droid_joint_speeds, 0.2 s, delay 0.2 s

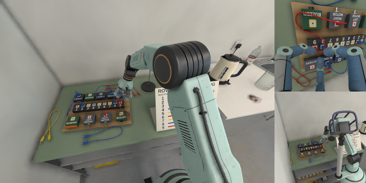R joints -13 35 84 25 58 -60, 523 219 1009, -10 37 -92, 53 80 26, 20, tips 0 -19 132, 15 9 132, -15 9 132. Torso joints 302. Base. Camera 49 196 1554, 67 -12 -73, -18 -98 0

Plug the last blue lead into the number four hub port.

[-0.19, -0.12, 0.41, 0.30, -0.27, 1.14, 0.85, 0.000, 0.000, 0.000, 0.000, 0.000, 0.000, 0.000, 0.000, 0.000, 0.000, 0.000, 0.000, 0.00]
